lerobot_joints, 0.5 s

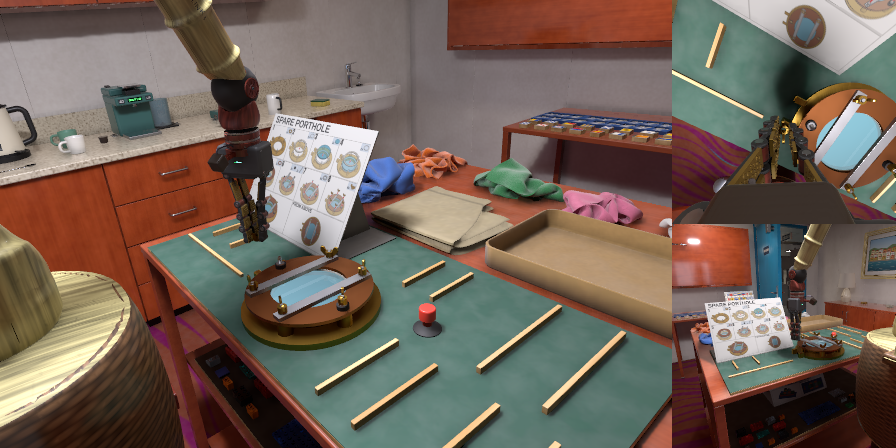R joints -23 7 39 102 2 31 -9, 467 190 124, -1 1 -100, 51 -86 -1, 13. Torso joints 256. Base. Camera 109 -586 487, 53 75 -40, 79 -61 -8
{"j1.pos": -22.9, "j2.pos": 7.5, "j3.pos": 38.7, "j4.pos": 102.2, "j5.pos": 1.7, "j6.pos": 31.3, "j7.pos": -9.2, "grip.pos": 10, "t1.pos": 255.8, "forward.pos": 0.0, "left.pos": 0.0, "turn_left.pos": 0.0}

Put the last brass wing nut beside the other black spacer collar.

{"j1.pos": -16.8, "j2.pos": 8.5, "j3.pos": 39.9, "j4.pos": 102.2, "j5.pos": 0.2, "j6.pos": 29.1, "j7.pos": -20.2, "grip.pos": 0, "t1.pos": 255.8, "forward.pos": -0.1, "left.pos": -0.1, "turn_left.pos": 0.0}
